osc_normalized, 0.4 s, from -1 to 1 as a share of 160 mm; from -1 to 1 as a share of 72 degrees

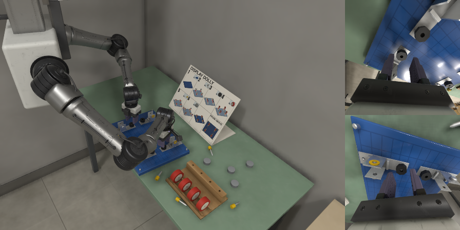R 483 -226 79, 0 0 -100, -81 -58 0, 36. L 377 -1 78, 0 0 -100, 59 -81 0, 39. Base. Camera 114 -1117 1052, 32 70 -63, 93 -37 6

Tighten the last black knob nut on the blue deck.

[-0.087, -0.012, 0.105, 0.002, -0.001, 0.570, 0.15, 0.088, 0.019, 0.106, -0.002, -0.003, 0.566, 0.15, 0.000, 0.000, 0.000]
